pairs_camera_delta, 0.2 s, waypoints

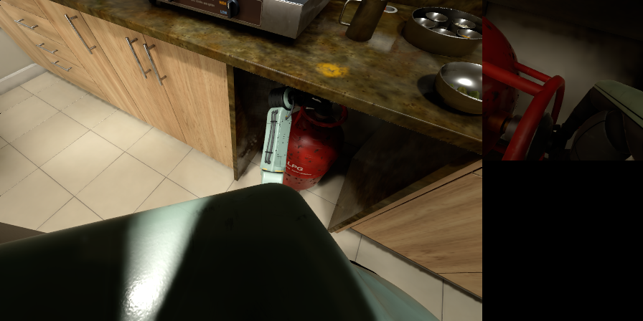R 339 -229 745, 91 26 31, 6 -84 53, 0, tips 20 42 148, 22 66 150, 8 52 85, -13 49 76. Base. Head 76 58. Camera 1129, 0 -53 -85

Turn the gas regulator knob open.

position x=+0 y=+2 z=+0 rotation rx=+0.0 ry=-5.2 rz=-7.4 thumb thumb_x=+5 thumb_y=+38 thumb_z=-18 index index_x=+8 index_y=-36 index_z=-21 middle middle_x=+0 middle_y=+0 middle_z=-4 ring ring_x=+0 ring_y=+0 ring_z=-2 | base forward=+0 left=+0 turn_left=+0.0
